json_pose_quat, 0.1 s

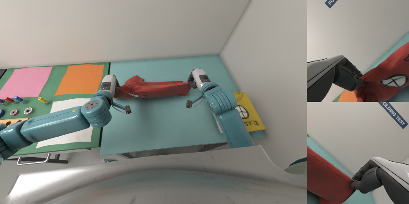R 473 -224 140, 50 0 -87, 87 -1 50, 0, tips 15 36 125, 21 50 125, 4 51 125. L 475 131 140, 50 0 -86, -86 0 -50, 0, tips 15 -36 125, 22 -49 125, 5 -47 124. Base. Head -6 60. Camera 124 -7 578, 50 -5 -87, -10 -99 0
{"right": {"position": [0.473, -0.224, 0.140], "rotation": [0.182, 0.687, 0.679, 0.184], "gripper": 0.000, "thumb": [0.015, 0.036, 0.125], "index": [0.021, 0.050, 0.125], "middle": [0.004, 0.051, 0.125]}, "left": {"position": [0.475, 0.131, 0.140], "rotation": [0.184, -0.682, 0.684, -0.183], "gripper": 0.000, "thumb": [0.015, -0.036, 0.125], "index": [0.022, -0.049, 0.125], "middle": [0.005, -0.047, 0.124]}, "base": [0.000, 0.000, 0.000], "head": [-0.103, 1.046]}

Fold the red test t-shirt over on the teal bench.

{"right": {"position": [0.449, -0.225, 0.115], "rotation": [0.181, 0.687, 0.679, 0.184], "thumb": [0.020, 0.076, 0.103], "index": [0.017, 0.021, 0.109], "middle": [0.005, 0.037, 0.117]}, "left": {"position": [0.451, 0.130, 0.115], "rotation": [0.184, -0.682, 0.684, -0.182], "thumb": [0.021, -0.077, 0.103], "index": [0.017, -0.022, 0.110], "middle": [0.005, -0.037, 0.117]}}
